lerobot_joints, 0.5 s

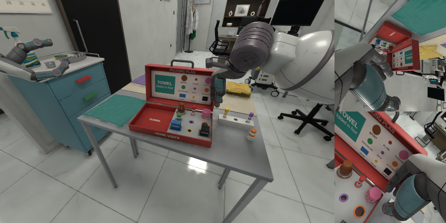R joints 123 61 -74 121 61 -90 66, 719 -265 153, -2 -3 -100, 98 -18 -1, 25, tips 21 35 153, 30 81 154, 6 81 155. L joints 101 73 -47 99 -36 59 -20, 779 318 337, 62 -73 28, 31 55 77, 52, tips 21 -22 153, 30 -94 155, 6 -94 154. Torso joints 276. Base. Head -6 36. Camera 266 -9 440, 80 -9 -59, -11 -99 0
{"right_j1.pos": 123.2, "right_j2.pos": 61.2, "right_j3.pos": -73.7, "right_j4.pos": 121.1, "right_j5.pos": 61.0, "right_j6.pos": -90.4, "right_j7.pos": 66.0, "right_grip.pos": 21, "right_thumb_x.pos": 21.3, "right_thumb_y.pos": 34.9, "right_thumb_z.pos": 153.3, "right_index_x.pos": 29.9, "right_index_y.pos": 80.7, "right_index_z.pos": 154.4, "right_middle_x.pos": 5.8, "right_middle_y.pos": 80.8, "right_middle_z.pos": 154.7, "left_j1.pos": 101.4, "left_j2.pos": 72.8, "left_j3.pos": -47.4, "left_j4.pos": 98.5, "left_j5.pos": -35.8, "left_j6.pos": 58.8, "left_j7.pos": -20.2, "left_grip.pos": 43, "left_thumb_x.pos": 21.4, "left_thumb_y.pos": -21.9, "left_thumb_z.pos": 153.0, "left_index_x.pos": 29.7, "left_index_y.pos": -93.7, "left_index_z.pos": 154.6, "left_middle_x.pos": 6.0, "left_middle_y.pos": -94.0, "left_middle_z.pos": 154.2, "t1.pos": 275.6, "forward.pos": 0.0, "left.pos": 0.0, "turn_left.pos": 0.0, "pan.pos": -6.1, "tilt.pos": 36.1}

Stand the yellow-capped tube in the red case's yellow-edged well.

{"right_j1.pos": 118.5, "right_j2.pos": 71.2, "right_j3.pos": -71.9, "right_j4.pos": 116.2, "right_j5.pos": 67.9, "right_j6.pos": -72.6, "right_j7.pos": 42.2, "right_grip.pos": 21, "right_thumb_x.pos": 21.2, "right_thumb_y.pos": 34.5, "right_thumb_z.pos": 153.3, "right_index_x.pos": 29.9, "right_index_y.pos": 80.6, "right_index_z.pos": 154.5, "right_middle_x.pos": 5.8, "right_middle_y.pos": 81.3, "right_middle_z.pos": 154.8, "left_j1.pos": 101.2, "left_j2.pos": 72.7, "left_j3.pos": -47.5, "left_j4.pos": 98.3, "left_j5.pos": -35.8, "left_j6.pos": 58.8, "left_j7.pos": -20.5, "left_grip.pos": 44, "left_thumb_x.pos": 21.6, "left_thumb_y.pos": -22.1, "left_thumb_z.pos": 153.1, "left_index_x.pos": 29.7, "left_index_y.pos": -93.9, "left_index_z.pos": 154.6, "left_middle_x.pos": 6.0, "left_middle_y.pos": -94.2, "left_middle_z.pos": 154.3, "t1.pos": 277.4, "forward.pos": 0.1, "left.pos": -0.1, "turn_left.pos": 0.0, "pan.pos": -6.1, "tilt.pos": 36.1}
